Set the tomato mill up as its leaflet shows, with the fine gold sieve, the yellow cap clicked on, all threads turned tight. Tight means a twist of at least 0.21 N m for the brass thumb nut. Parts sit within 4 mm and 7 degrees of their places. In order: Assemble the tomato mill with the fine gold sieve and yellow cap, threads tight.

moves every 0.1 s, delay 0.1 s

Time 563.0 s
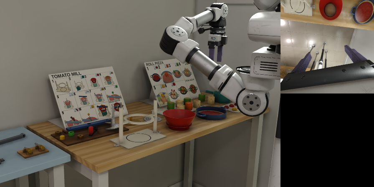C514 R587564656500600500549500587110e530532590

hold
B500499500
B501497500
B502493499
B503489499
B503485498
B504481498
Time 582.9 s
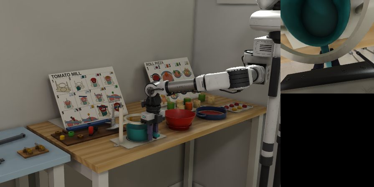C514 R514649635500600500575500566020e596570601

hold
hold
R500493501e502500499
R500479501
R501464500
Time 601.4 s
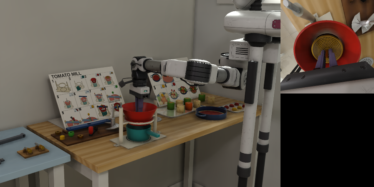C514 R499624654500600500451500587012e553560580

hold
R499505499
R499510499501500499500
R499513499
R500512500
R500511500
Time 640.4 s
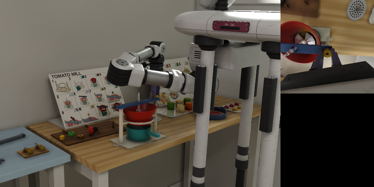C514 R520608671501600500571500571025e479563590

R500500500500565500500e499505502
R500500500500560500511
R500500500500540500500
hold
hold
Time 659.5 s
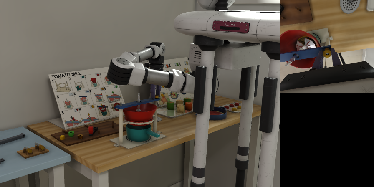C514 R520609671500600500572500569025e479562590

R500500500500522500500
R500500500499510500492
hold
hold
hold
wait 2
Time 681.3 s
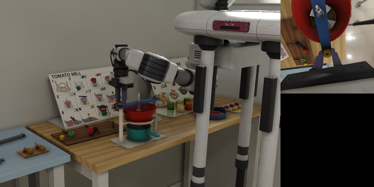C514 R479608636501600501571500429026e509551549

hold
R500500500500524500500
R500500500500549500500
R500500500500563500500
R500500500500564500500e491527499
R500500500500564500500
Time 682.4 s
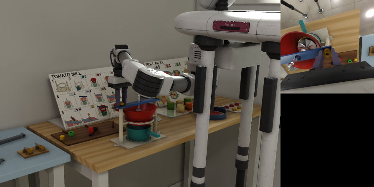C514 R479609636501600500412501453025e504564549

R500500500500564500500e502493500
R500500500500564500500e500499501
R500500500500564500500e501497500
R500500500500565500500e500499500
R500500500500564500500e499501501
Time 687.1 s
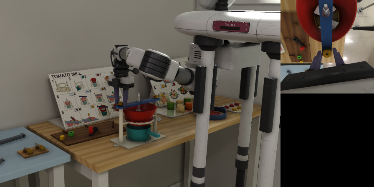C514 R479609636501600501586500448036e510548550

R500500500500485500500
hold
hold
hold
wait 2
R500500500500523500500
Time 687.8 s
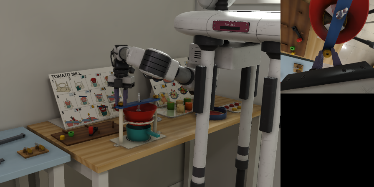C514 R479609636500600501595500469026e510548550

R500500500500545500500
R500500500500558500500e491525497
R500500500500559500500
R500500500500560500500
R500500500500560500500
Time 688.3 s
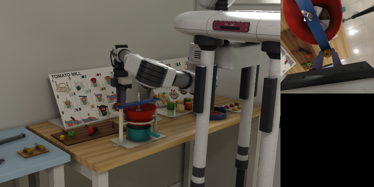C514 R479609636501600501543500410026e507556549

R500500500500559500500e492523501
R500500500500559501500e496512501
R500500500500560501500e500503499
R500500500500560500500
R500500500500560500500e500499501
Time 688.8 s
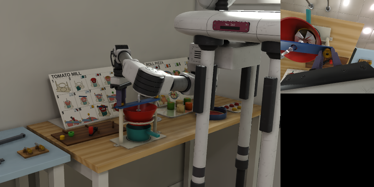C514 R479609636500600500436501423026e505564549

R500500500500559500500
R500500501500559500500e501495500
R500500501500560500500e500497501
R500500501500560500500
R500500501500560500500e500499500
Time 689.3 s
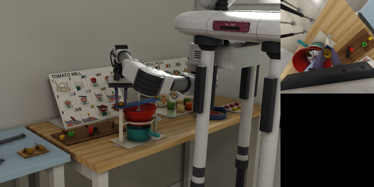C514 R479609635501600500400501504025e505563549

R500500501500559500500e500499500
R501500501500559500500e499502500
R501500501500560500500e500499500
R501500501500560500500
R501500500500560500500e502494500
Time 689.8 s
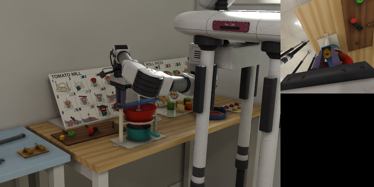C514 R478609636501600500452500588025e504564549

R501500500500560500500e501498500
R501500500500560501500e500500501
R501500500500560501500e501500499
R501500500500559500500
R501500500500555500511
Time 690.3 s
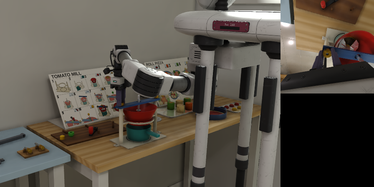C514 R478609636500600500559499580025e504564549

R501500500500537500500e497510501
hold
R501500499500503500500
hold
hold
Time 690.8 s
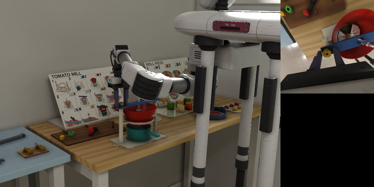C514 R479609636501600501582499557036e504567549

hold
hold
R500500500500475500500
R500500500500451500500
R500500500500438500500
R500500501500437500500
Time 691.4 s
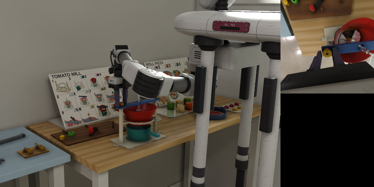C514 R479609636500600500560499580036e505564549

R500500501500437500500e508474500
R500500500500437500500
R500500500500437500500
R500500500501437500500
R500500500501437500500e505490500
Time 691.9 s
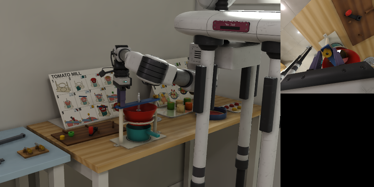C514 R479609636500600500448501585036e509549550

R501500500501436500500e502498500
R500500500500436500500e499504499
R500500500500437500500e500500500
R500500500500437500500e499502499
R500500500500437500500e500499500
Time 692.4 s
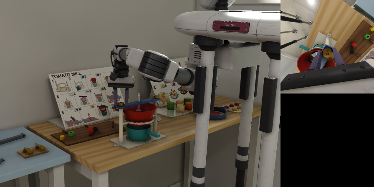C514 R479609636501600500400501503036e510549550

R500500500500437500500e499502500
R500500500500437500500e501498500
R500500500501436500500e501501499
R500500500500436500500e501498500
R500500500500437500500e500501500
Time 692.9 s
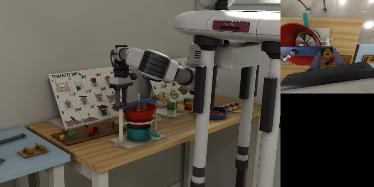C514 R479609636501600500451501413036e510549550

R500500500500437500500e501497501
R500500500500437500500e500500500
R500500500500441500464e500500500
R500500500500461500500e499503500
R499500500500483500500
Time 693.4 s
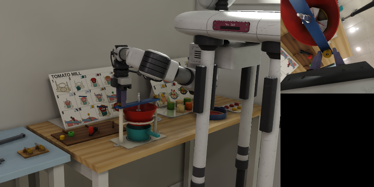C514 R479609636501600501554500416036e510549550

hold
R500500500
hold
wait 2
R500500500500524500500
R500500500500549500500
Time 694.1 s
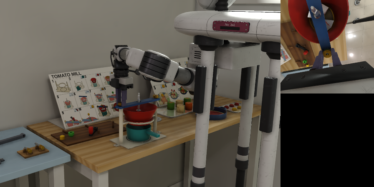C514 R479609636501600501566500425025e510549550

R500500500500563500500
R500500500500563500500
R500500500500563500500
R499500500500563500500
R500500500500563500500e495515500
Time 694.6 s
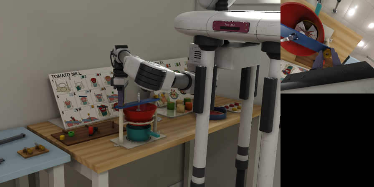C514 R479609636501600500465501406025e505562549

R500500500500563500500e498506500
R500500501500564500500
R500500501500564500500e500500499
R500500501500563500500e500500499
R500500501500563500500e501495500
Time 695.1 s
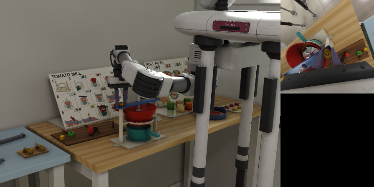C514 R479609635501600500402501478025e504565549

R500500501500564500500e500499500
R500500501500564500500
R501500501500563500500e501498499
R501500501500563500500
R501500501500564500500e502495499
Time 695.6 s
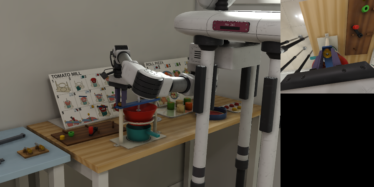C514 R478609636501600500444500583025e504564549

R501500500500564500500e501498500
R501500500500563500500
R501500500500563500500e500499501
R501500500500564500500
R501500500500560500511
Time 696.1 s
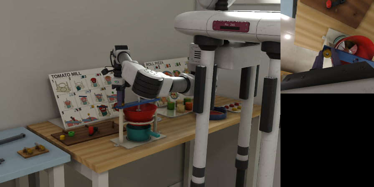C514 R478609636500600500538500592025e504565549

R501500500500539500500
R501500499500517500500
hold
hold
hold
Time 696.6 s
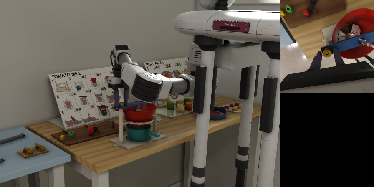C514 R479609636500600500582499557036e503568549

hold
hold
R500500500500478500500e503490499
R500500501500456500500
R500500500500444500500
R500500500500447500464
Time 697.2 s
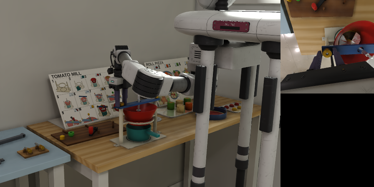C514 R479609636500600500555500583036e504565549

R500500500500465500500
hold
hold
R500500500500500500500
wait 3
R500500500500501500500
hold
hold
R500499500500514500500
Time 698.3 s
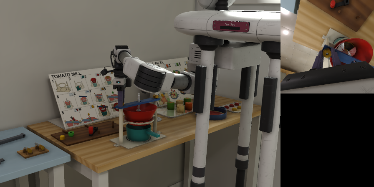C514 R479609636500600500518500598025e506560549

R500499500500524500500
R500499500500521500500
Re500500500
R500499500500504500500
hold
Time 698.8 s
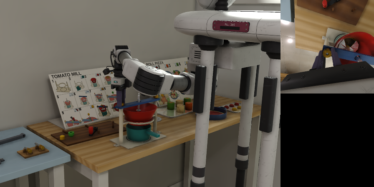C514 R479609636500600500538500592026e505562549

hold
R500499500500515500500
R500499500500525500500
R500500500500522500500
hold
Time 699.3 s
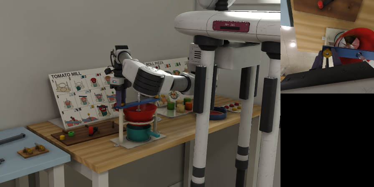C514 R479609636500600500553500585027e505563549

hold
hold
R500500500500501500519
hold
hold
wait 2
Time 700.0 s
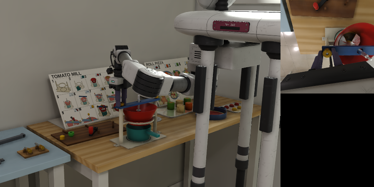C514 R479609636500600500560500580037e504564549

hold
R499492500500499500500
R497479501500498500500
R486477504500489500500
R469491510500475500500
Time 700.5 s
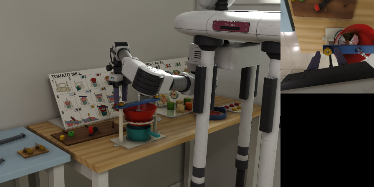C514 R477603636500600500555500583046e504561551

R456510513500464500500
R452524514500462500500
R453532513500463501500
R454534513500464501500
R455535513500464501500
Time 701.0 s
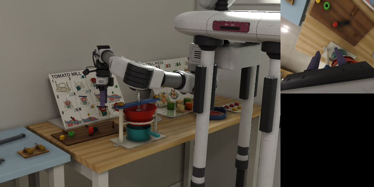C514 R457612643500600500503500600046e496560559

R455535513501464501500
R455535513501464501500
R454535513500464501500
R455535513500464501500
R456535513500464501500
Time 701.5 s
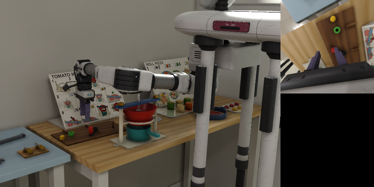C514 R434629650500600499444501583046e486566572

R460531511500468501500
R469525509500475500500
R480516506500484501500
R491508503500492501500
R497502501
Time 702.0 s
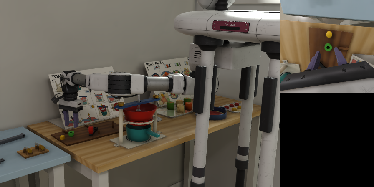C514 R419641654500600499414501551046e479574586

hold
hold
R500510500
R500520500
R500525501
R500521501
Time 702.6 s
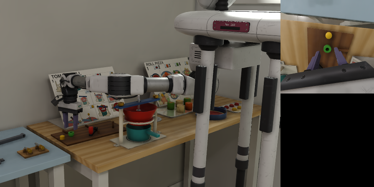C514 R419645654500600499414500551046e479576587

R500513500
hold
hold
R500500500501500500460
R500500500501500500460
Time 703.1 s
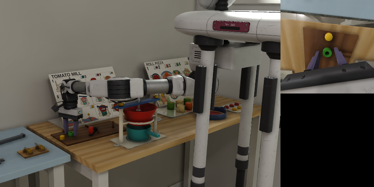C514 R419651655500600499414500551046e478579587

R500500500500500500460
hold
R500500500500500500467
hold
hold
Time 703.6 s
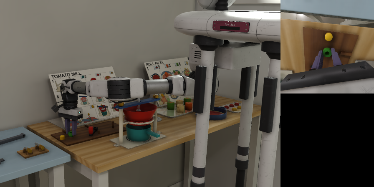C514 R419651655500600500414500551027e479579587

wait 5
R503486500500498500500
R509472500500495500500
R522462500500486500500
R535463499499477500500
R543464499500472500500
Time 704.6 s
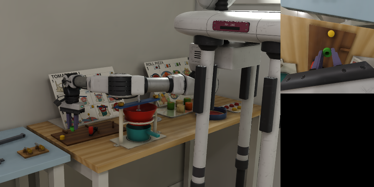C514 R424640654500600500408500539027e481571582

R546466499500470499500
R547467500500469499500
R547467500500468499500
R547467500500468499500
R548467500500469499500
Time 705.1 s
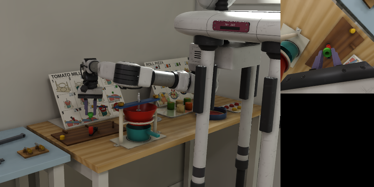C514 R445625654499600500400499493027e487560573

R548468500500469499500
R547468500500469499500e516480487
R547467499500468499500e514487488
R547467500500468499500e513487490
R547467500500469499500e511490491
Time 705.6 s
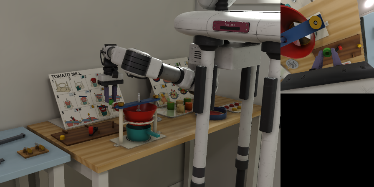C514 R468608653500600500418500443027e495549566

R547468500500469499500e511489492
R548470500501468499500e508495494
R547473500500468499500e510488495
R540482500500473499500e506493497
R531492500500479499500e502498499
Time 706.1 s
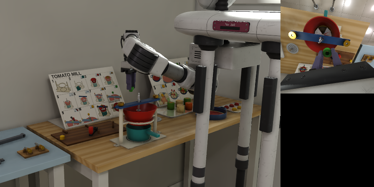C514 R492593653501600501459501409027e500544562

R518498500500488499500e498505499
hold
hold
hold
hold
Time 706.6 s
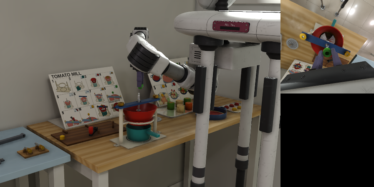C514 R500591652501600500478500403027e501543562

R497509501
R494518502
R495525502
R498526501501500501500
R500523500
R500518500
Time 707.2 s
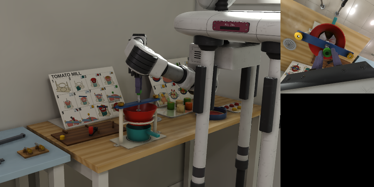C514 R499601653501600501478501402027e499548561

R500510500
hold
R500500500
hold
hold
R500505501
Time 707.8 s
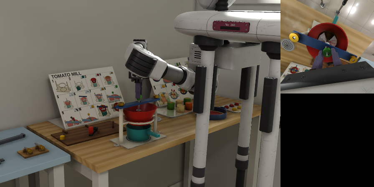C514 R499604653501600501478501403027e498548561

R501509501
R501512501
R500511500
R500508500
hold
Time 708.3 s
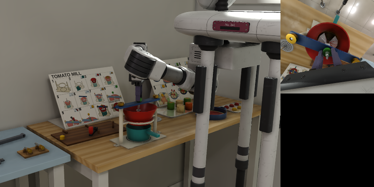C514 R499609653501600501478501403027e498550562

hold
hold
hold
R500500500500500500519
hold
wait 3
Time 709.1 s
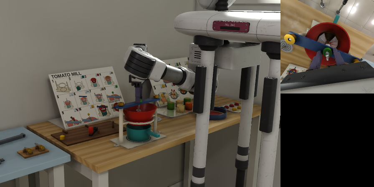C514 R499609653501600501478501403045e498550562

hold
R499492500
R499478501500499500500
R490472504500491500494
R474480511500477500500e493494512
R459497516500465499500e484504519
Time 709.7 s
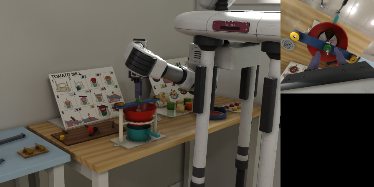C514 R498602654501600501482501402046e499547562

R452514519500460499500e482504522
R451525520500459500500e484500523
R453530519500459501500e484502524
R455534518500461501500
R457538517500463501500
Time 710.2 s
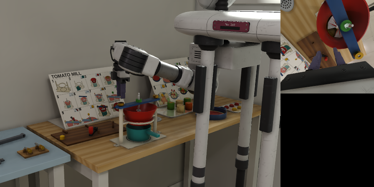C514 R476608663502600500546500411040e491548573

R459541516500466501500
R462544515500468501500
R464545515500469501500
R465545514501469501500
R469540513501473501500
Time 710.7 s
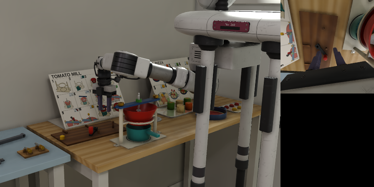C514 R454631672501600500590499456040e481557588

R475532510500478501500e491512520
R484521507500486501500e494507515
R492510503e498502506
hold
R500500500500500500500
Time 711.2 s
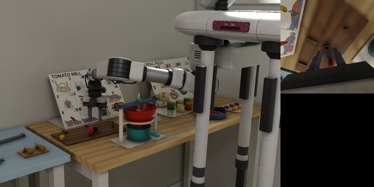C514 R445643676500600500598500482040e478561594

hold
hold
R499512500
R499523500500499500500
R499529500
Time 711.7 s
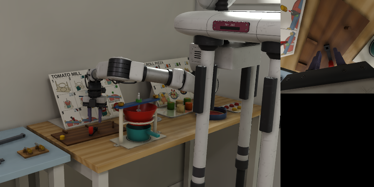C514 R445644676500600500598500482040e478561594

R499525500
R500515500
R500506500
hold
R500500500500500500460
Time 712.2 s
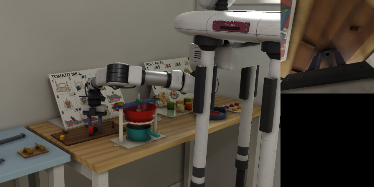C514 R445654676500600500599500483040e477566596

hold
hold
hold
hold
hold
hold
